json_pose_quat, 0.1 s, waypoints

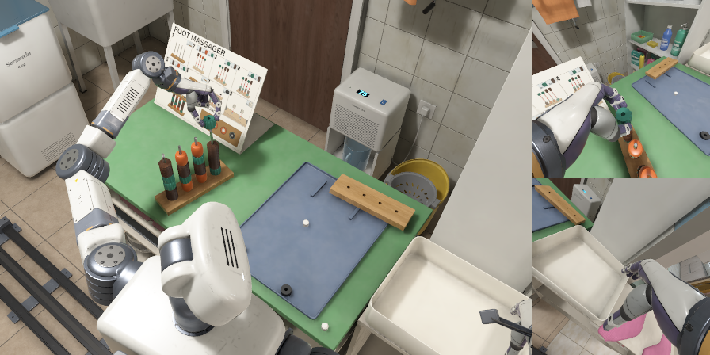R 354 -518 272, 0 0 -100, 100 0 0, 96, tips 15 -12 123, 21 106 124, 4 106 125, -13 107 122, -28 104 102. L 615 358 248, -23 -44 -87, -89 46 0, 29, tips 15 -24 124, 24 -68 125, 7 -68 125, -10 -43 56, -22 -42 51. Base. Camera -203 -269 1186, 57 31 -76, 48 -88 0
{"right": {"position": [0.354, -0.518, 0.272], "rotation": [0.000, 0.707, 0.707, 0.000], "gripper": 0.096, "thumb": [0.015, -0.012, 0.123], "index": [0.021, 0.106, 0.124], "middle": [0.004, 0.106, 0.125], "ring": [-0.013, 0.107, 0.122], "little": [-0.028, 0.104, 0.102]}, "left": {"position": [0.615, 0.358, 0.248], "rotation": [0.221, 0.503, -0.825, 0.135], "gripper": 0.029, "thumb": [0.015, -0.024, 0.124], "index": [0.024, -0.068, 0.125], "middle": [0.007, -0.068, 0.125], "ring": [-0.010, -0.043, 0.056], "little": [-0.022, -0.042, 0.051]}, "base": [0.000, 0.000, 0.000]}

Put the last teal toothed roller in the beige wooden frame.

{"left": {"position": [0.616, 0.358, 0.245], "rotation": [0.220, 0.505, -0.823, 0.137], "gripper": 0.015, "thumb": [0.016, -0.037, 0.121], "index": [0.023, -0.063, 0.124], "middle": [0.006, -0.061, 0.123], "ring": [-0.011, -0.042, 0.056], "little": [-0.021, -0.041, 0.051]}}
